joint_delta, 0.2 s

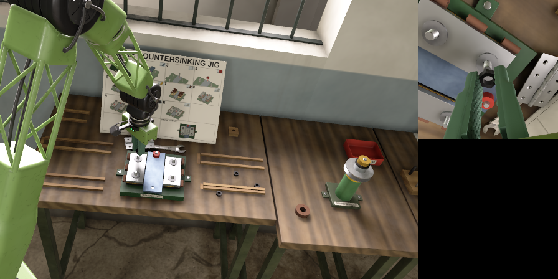R joints -15 22 128 0 29 -166, 616 145 70, 0 0 -100, -2 100 0, 16. Torso joints 539. Base. Camera 17 -529 1003, 60 42 -68, 67 -73 15

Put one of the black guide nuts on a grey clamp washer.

R499509507500483501491 B500500500
